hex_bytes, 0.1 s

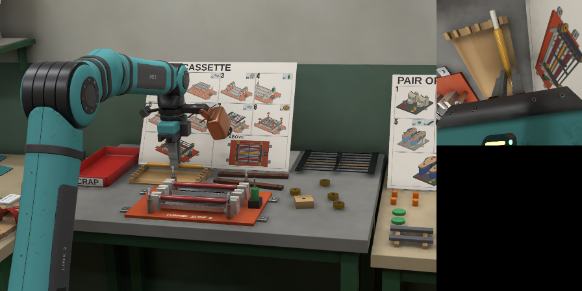R -138 566 1782, 0 100 0, 27 0 96, 11. Camera 598, -1 28 96, 100 4 0

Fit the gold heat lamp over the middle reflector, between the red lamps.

7AE788731800800800EC9
